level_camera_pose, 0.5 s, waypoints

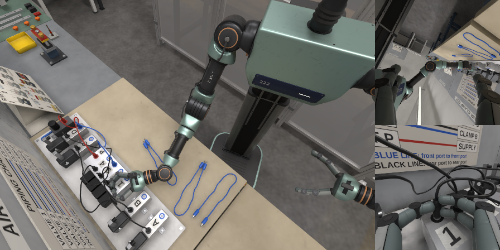R -303 879 204, -95 6 -29, -29 -2 96, 6, tips 0 -13 130, 12 10 131, -12 11 131. L 458 723 233, -75 34 57, -45 36 -82, 126, tips 0 75 145, 12 -74 147, -12 -74 147. Base. Camera 1780, 2 86 51, 100 -2 0
R424720301405506471471498596006t500500500i500500500m500500500 L615681308425534557455536418126t500500500i500500500m500500500 B500500500

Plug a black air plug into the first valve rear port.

R426724302405507471471498596000t500519486i500485489m500483490 L614681308425535557455536418126
